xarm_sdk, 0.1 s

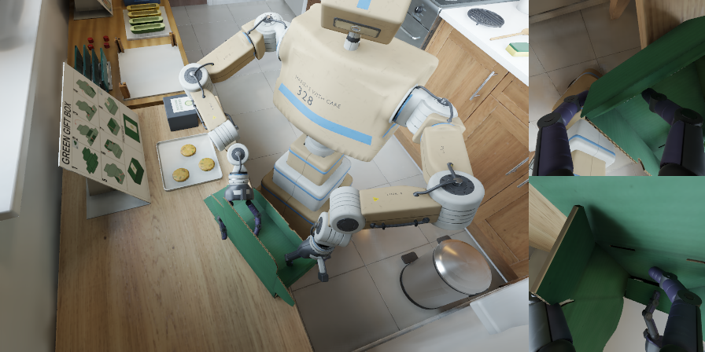R 512 40 780, 57 60 -56, -81 51 -28, 86, tips 0 -51 146, 0 51 147. L 457 237 787, 5 -9 -99, 74 -66 10, 64, tips 0 41 146, 0 -40 146. Base. Camera 778 284 1608, -47 -33 -82, -65 76 7
right.set_servo_cartesian([511.8, 40.0, 780.4, -153.3, 51.1, -101.0])
right.set_gripper_position(577)
right.move_thumb(0.0, -51.4, 146.2)
right.move_index(0.0, 50.8, 146.9)
left.set_servo_cartesian([456.6, 236.5, 787.2, 174.5, 1.7, 48.0])
left.set_gripper_position(433)
left.move_thumb(0.0, 41.3, 146.1)
left.move_index(0.0, -39.6, 146.5)
base.move(0.0, 0.0, 0.0)

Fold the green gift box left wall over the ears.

right.set_servo_cartesian([509.4, 39.3, 771.1, -152.9, 50.1, -100.1])
right.set_gripper_position(613)
right.move_thumb(0.0, -48.7, 146.0)
right.move_index(0.0, 57.8, 145.9)
left.set_servo_cartesian([457.0, 248.1, 782.8, 173.0, -1.8, 35.0])
left.set_gripper_position(403)
left.move_thumb(0.0, 37.3, 146.1)
left.move_index(0.0, -36.6, 146.5)
base.move(0.1, 0.0, 0.0)
